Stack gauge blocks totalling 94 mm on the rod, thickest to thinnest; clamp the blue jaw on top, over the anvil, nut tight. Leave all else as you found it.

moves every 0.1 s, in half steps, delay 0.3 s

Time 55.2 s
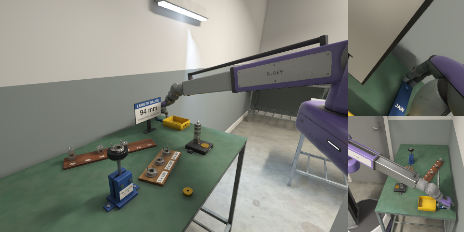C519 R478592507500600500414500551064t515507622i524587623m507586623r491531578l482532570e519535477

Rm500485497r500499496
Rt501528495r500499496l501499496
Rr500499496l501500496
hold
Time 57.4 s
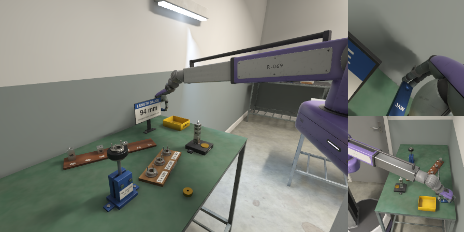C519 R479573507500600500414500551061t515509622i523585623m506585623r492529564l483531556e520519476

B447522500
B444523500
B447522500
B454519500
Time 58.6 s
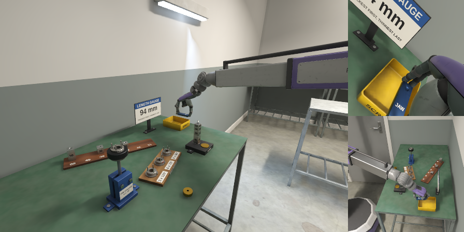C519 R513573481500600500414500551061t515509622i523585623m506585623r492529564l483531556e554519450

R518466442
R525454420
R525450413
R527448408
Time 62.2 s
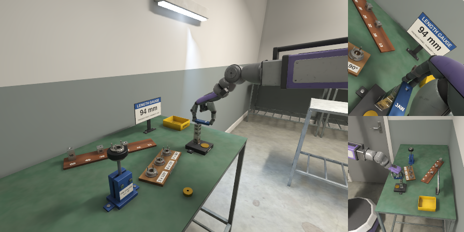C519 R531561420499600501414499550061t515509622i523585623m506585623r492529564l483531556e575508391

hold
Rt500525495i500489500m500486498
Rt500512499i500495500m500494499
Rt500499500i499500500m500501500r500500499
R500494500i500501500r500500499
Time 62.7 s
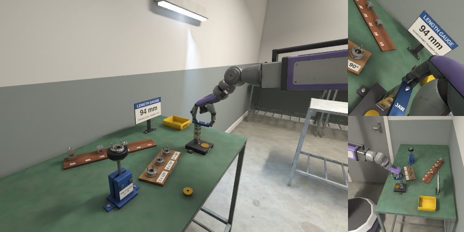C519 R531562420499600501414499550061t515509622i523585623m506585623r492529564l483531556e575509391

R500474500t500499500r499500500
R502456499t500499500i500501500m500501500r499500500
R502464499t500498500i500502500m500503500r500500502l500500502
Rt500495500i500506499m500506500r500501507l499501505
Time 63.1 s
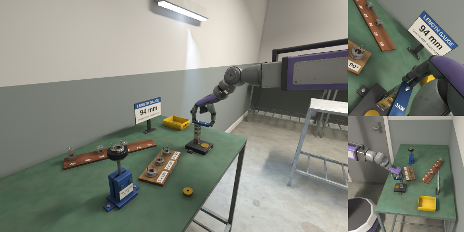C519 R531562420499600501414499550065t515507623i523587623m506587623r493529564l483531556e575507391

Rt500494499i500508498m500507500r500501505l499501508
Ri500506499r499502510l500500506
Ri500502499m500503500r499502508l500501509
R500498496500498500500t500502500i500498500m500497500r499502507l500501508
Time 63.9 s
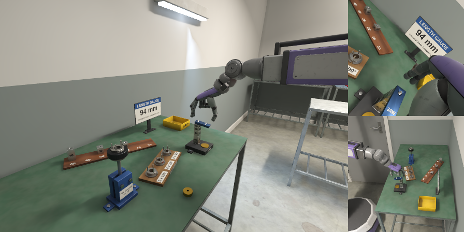C519 R531556420499600501413499550078t515501622i524594622m506594623r491531577l482532568e575503391

R473534402500468500500t500507500i500493500m500495500
R473538402498466501500t500499500i500498500m500499500
R473538404498466501500t501504500i500494500m500493499r500499497l501500499
R473540404497466499500t500496500i500499500m500498500r500499500l500500501
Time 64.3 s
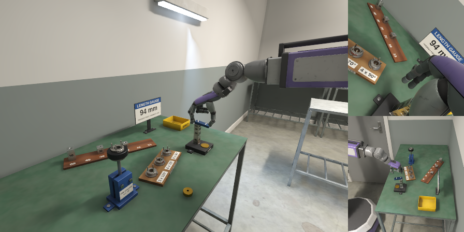C519 R526559403500600501407499536053t515513622i524582623m506582623r491532578l482532570e573507379

R473542404499466498500t500501500
R473544404498466501500i500499500m500500501
R473544404498466501500t501511499i500494500m500495499r500499497l501500499
R474544405498466501500t499500500i500501500m500501500r500500499l501500501
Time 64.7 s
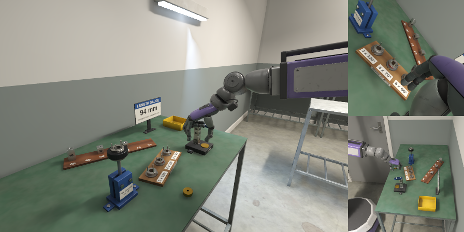C519 R521568383500600501401500512048t515514622i524578623m506578622r491531578l482532569e569514368

R474546408497466499500t499500500i500501500m500501500
R475548416497470499500t499497500i500504500
R483546435498476501500m500501500
R488538454498484501500
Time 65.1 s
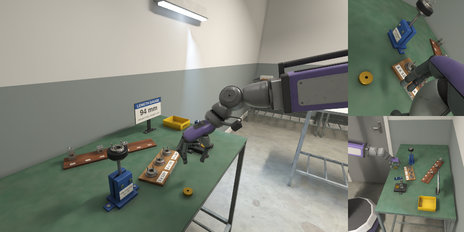C519 R516576365500600501400500491040t516519622i524575623m506575622r491531578l482532569e565519360

R494522479
hold
hold
hold
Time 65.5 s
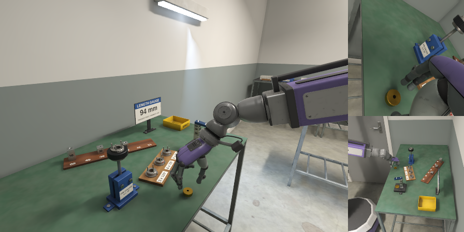C519 R512586350500600500404500473047t515517622i524579623m506578623r491531579l482532570e559528352

hold
R500510500t500501500i500498500m500499500
R500522500t500505500i500495500m500495500
R500524500500498500500t500508500i500491500m500492500
R501518502t500511500i500490500m500489500
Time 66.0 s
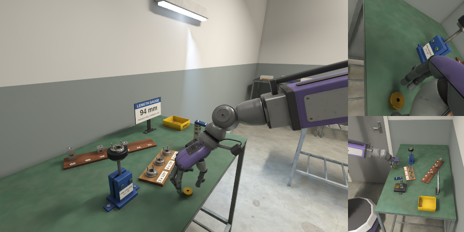C519 R511587350500600500404500473047t515517622i524579623m506578623r491531579l482532570e559529353

R501510502t500510500i500489500m500489500
Rt500509500i500495500m500495500
Rt500497500m500496500
Rt501504498i499496499m500498499r500500498l500500499
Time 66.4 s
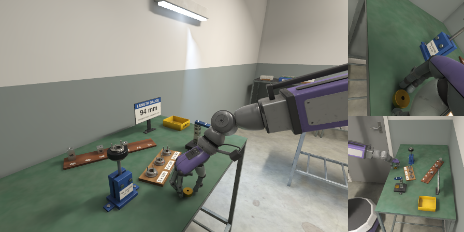C519 R511591350500600500404500472032t515523622i524571623m506571623r491531579l482532570e559532353

Rt502511496i499492498m499494497r500499496l501500497
Rt502519494i499491498m499493497l502499496
Ri499491498r500499496l502499496
Rm500493498r500499496l502499496
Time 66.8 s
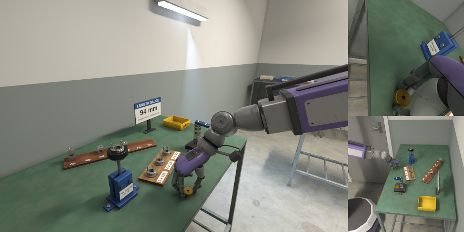C519 R511592350500600500404500472025t515525622i524566623m507566623r491531578l482532570e558532353

Ri499490498r500499496l501499496
Rr500499496l501499496
R501494502r500499496l501499496
R505472513r500499496l501500497
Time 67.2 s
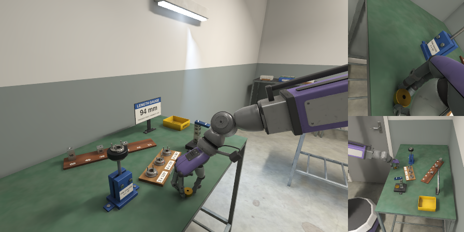C519 R511592350500600500404500472022t515528621i524566623m506565622r491530574l483531564e559532353

R509448531r500499496
R514434558r500499496l500501499
R518432580
R521436595t501516495r500500496l500501499
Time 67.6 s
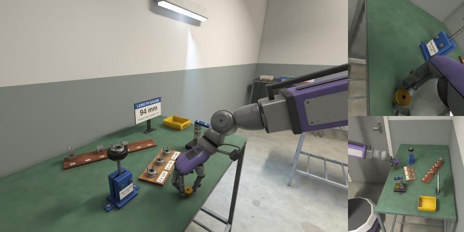C519 R512588352500600500404500472022t515528621i524565623m506565623r492529570l484530560e559528355

R523442598
R522446601500498500500
R523450603
R523454603r500500497l500500499
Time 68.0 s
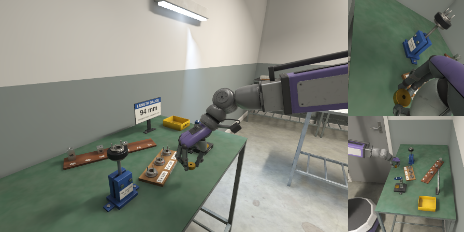C519 R515575369500600500404500472022t515528621i524565623m506565623r492528567l483531558e562517370

R524454605
R524456605
R524460605502498499500
R523462603
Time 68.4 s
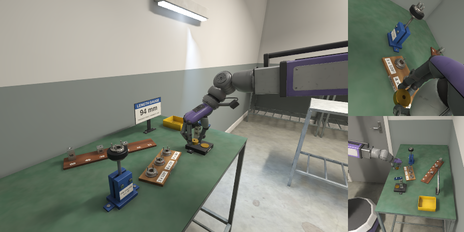C519 R520564390500600500404500471022t515528621i524565623m506565623r492528565l483531557e565509389

R522466601
R519482582
R514496563
R508504534
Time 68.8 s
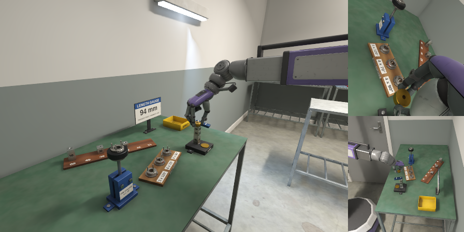C519 R524557410500600500404500470022t515528621i524565623m506565623r492528564l483531556e567504403

R504508512
hold
R501502497
hold
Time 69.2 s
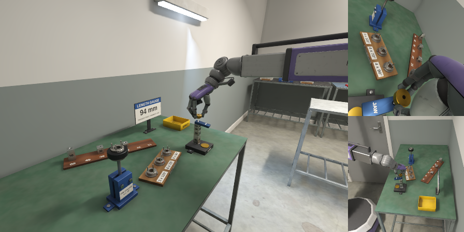C519 R527556423500600500404500470022t515528621i524565623m506565623r492528564l483531556e568504416

hold
hold
R499502498i498489498r500501498l501500501
R499506498
R499508498
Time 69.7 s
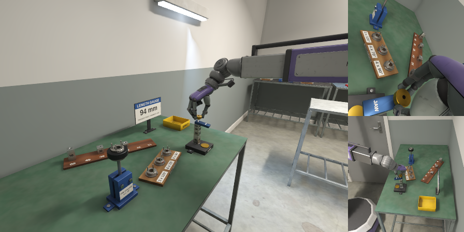C519 R527556423500600500404500470022t515528621i524565623m506565623r492528564l483531556e568504416

R502508499
R502506499498500501500
hold
hold
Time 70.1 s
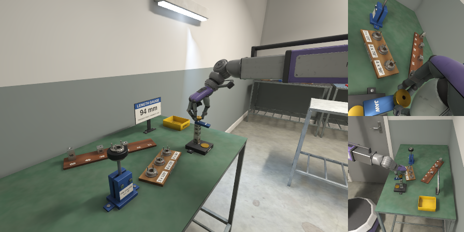C519 R527558423500600500404500470022t515527621i524564623m506565623r492529564l483531556e568506415

R500500500500516500500
R500500500500532500500
R502498499500540500500
R502498499502540499500
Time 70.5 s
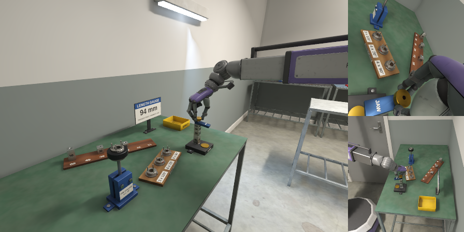C519 R527559423500600499403500474022t514527622i524564623m506564622r492529564l483531556e568506415

R502500499502540499500t504517494i498491497
R502498499500540500500
R502498499500542500500
R500498500500540500500
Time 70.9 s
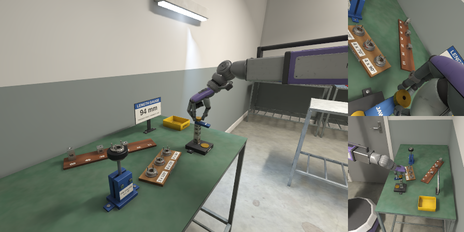C519 R527559423500600500400500503022t514527621i524564623m506565623r492529564l483531556e571506407

R502498499500540500500
R502498499500538500500
R499496498502524499500
R499494498
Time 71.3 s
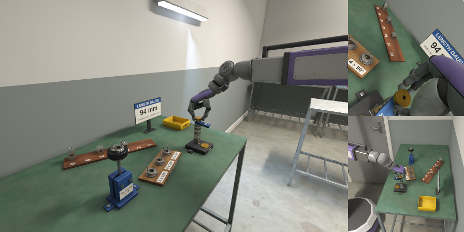C519 R527559423500600499404500528022t515527621i524565623m506565623r492529564l483531556e571506402

R502494499
hold
hold
R516494505t501509498i499495499m500496499r500500499
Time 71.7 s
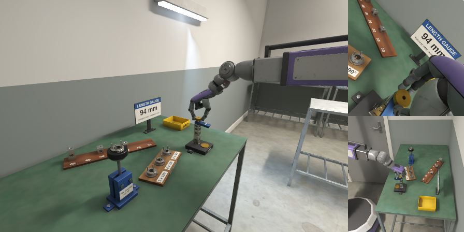C519 R527558423500600500409500542022t515527621i524565623m506565623r492529564l483531556e571505397

R531496513t500501500i500499500m500500499r501500500l501500500
R541496524t499498500i500499500m500500499r499500500l499500500
R537498528t499495501r499500500l499500500
R489498526500492500500t499495501i498491499m500502501r499500500l500500501
R443498516500486500500t500497500i499493499m500502501l501500500
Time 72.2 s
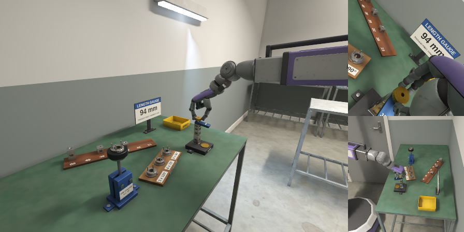C519 R530558425500600500409500542023t516531621i526574624m506565622r493529564l484531556e575505399

R444500488500488500500t500496500i499502500m500505501r500500501l501500502
R475500459i500504500m500506500r500501507l500500506
R482498446i500504500l500500505
R478498444500498500500t509501501r500501506
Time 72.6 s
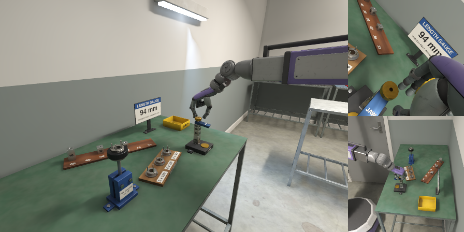C519 R527558429500600499407500537026t515526622i524567623m506566623r492529565l483531556e571505404

R511500447500492500500t512509500l500500505
R551502454500486500500t508510499
R550500488t501503500r500501503l500501506
R521498528t498500500i500501500r500501503l500500502
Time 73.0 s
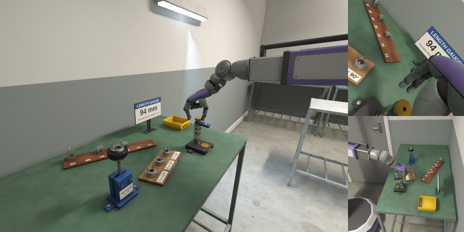C519 R522558421500600500406500534042t511515622i524571623m506572623r492529571l483531561e567505397

R507498553r500501503l500501502
R516500562500500500500l500501502
R527500554m499494499l500501504
R524498544
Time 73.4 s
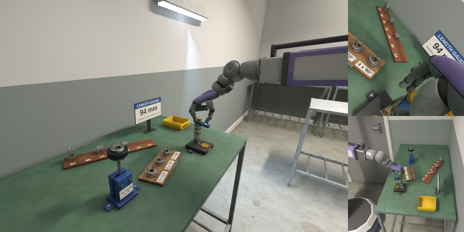C519 R529558417500600500404500528035t517523622i524572623m507575623r492530575l483531566e574505395

R480498528502492499500i498492500m500499500
R437500509500486500500i498493500
R445500481500488500500i499498500m500501500r499500500
R482498455i500501500
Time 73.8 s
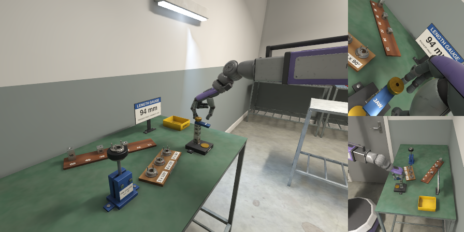C519 R532558429500600500404500527035t515523622i524575623m506572623r492531577l483532569e574505406

R492498444
R486498442t508503500
R517500449500492500500t510509500
R557500462500486500500t506510499
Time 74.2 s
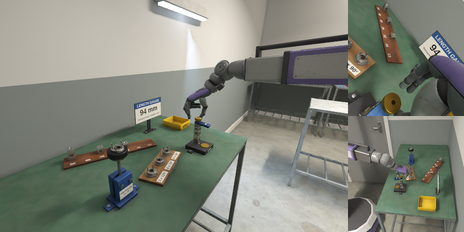C519 R523558426500600500402500520037t508520622i523571623m506573623r491531578l482532569e568505405

R551498494t501503500l500501501
R517498529498496501500t498500500
R499500552
R506500564
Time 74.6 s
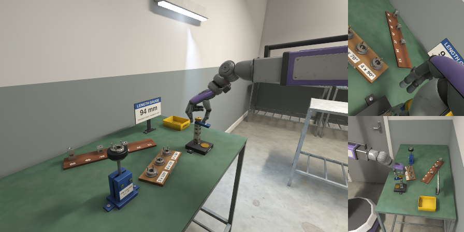C519 R529558415500600500401500514034t517524622i524573623m506573623r491531578l482532569e575505397

R516500559m499494499
R517498547502500499500t500499500
R478498522502492499500i499493499m500499500
R436498499500486500500
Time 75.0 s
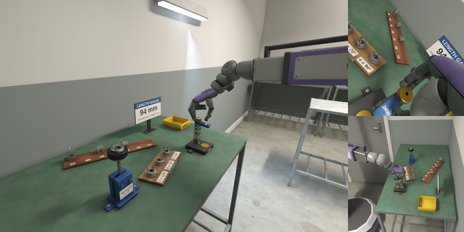C519 R529558423500600499401500513037t515523622i525576623m507576623r491531578l482532570e574506405

R448500473500490500500i500499500
R488500454
R501498444
R495498442500498500500t508503500
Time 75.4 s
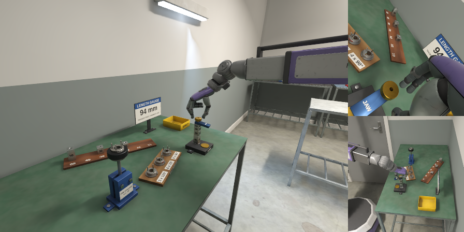C519 R523558428500600500400500507034t515523622i524571623m506572623r491531578l482532570e567506411

R525500452500492500500t510509500
R561500469498486501500t507511499
R550498501498490501500t501503500
R512498532t499500500
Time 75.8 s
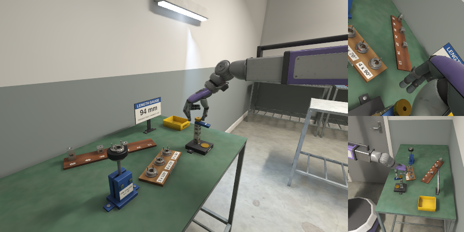C519 R523558418500600500400500505039t514519622i524572623m506572623r491531578l482532570e569505401

R492500551t497498500
R496500563500500500500
R508500561t499499500m499494499
R510498551
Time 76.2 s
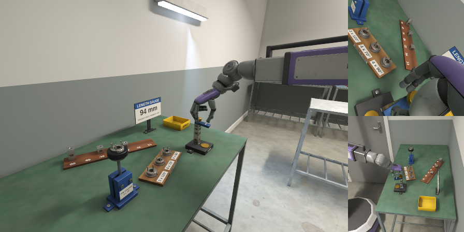C519 R530558419500600500400500499035t516524622i524572623m507576624r491531578l482532570e573506406

R477498521502492499500m500499500
R438498489502486499500i499496499
R454500463500488500500i500499500m500501500
R493500452
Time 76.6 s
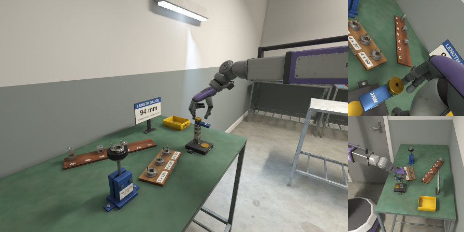C519 R530559429500600499400500498036t515523622i524575623m506572623r491531578l482532570e573506414

R508498444i500501500
R503498440t508503500
R533500454500494500500t510509500
R566500480500486500500t507511499
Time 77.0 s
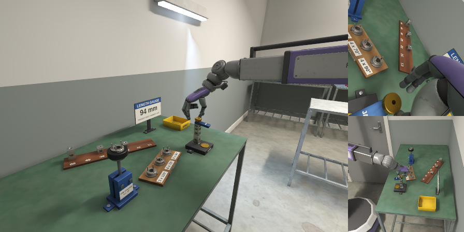C519 R523559424500600500400500491039t507518622i524572623m506572623r491531578l482532570e567506409

R550498510t501503499
R507498532t499500500
R485500550500498500500t498498500
R487500563
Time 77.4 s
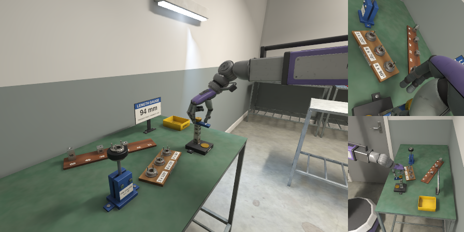C519 R530559416500600500401500486034t517523622i523573623m506573623r491531578l482532570e573506405

R499500561t499499500m498494499
R508498552
R510498533i499493500m500499500
hold
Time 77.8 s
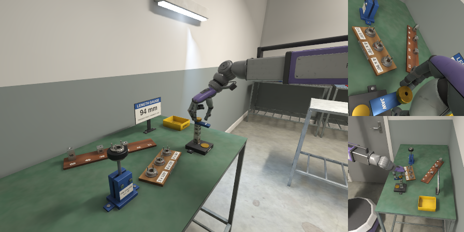C519 R529559424500600500401500483037t516523622i524576623m507575623r491531578l482532570e572506413

Ri500499500
hold
R496498496
R465498484
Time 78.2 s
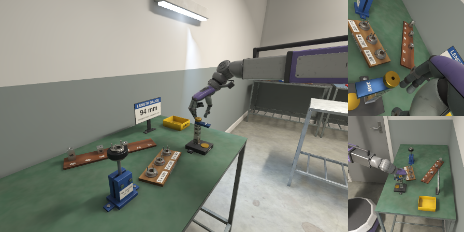C519 R530559432500600500401500484034t515523622i524572623m506572623r491531578l482532570e572506420

R438500471
R459500458
R500498451
R512498444
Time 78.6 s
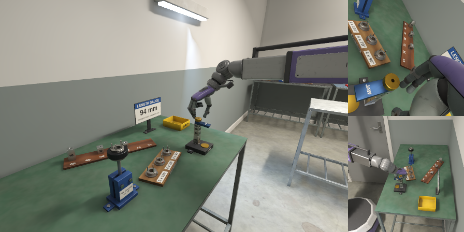C519 R527558430500600500401500484034t515523622i524572623m506572623r491531578l482532570e570506419

R509498442t508503500
R534498456t510509500
R564498481t507511499
R547498510t501503500
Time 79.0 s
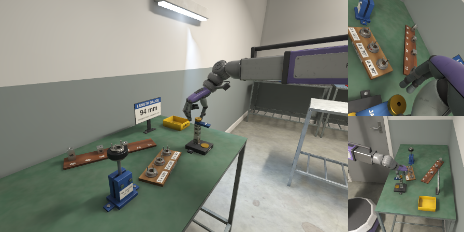C519 R524559422500600501401500484042t507515622i524572623m506572623r491531578l482532570e567506411

R503498532t499500500
R483500551t498499500
R489500562t498499500
R501500560
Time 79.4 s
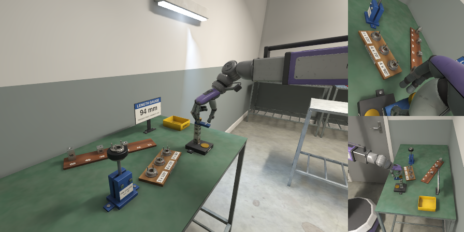C519 R532558417500600500401500484033t517524622i524572623m506572623r491531578l482532570e575506406

R503498550m499496499
R473500518i499493500m500499500
R442500482
R461500459i500499500m500501500
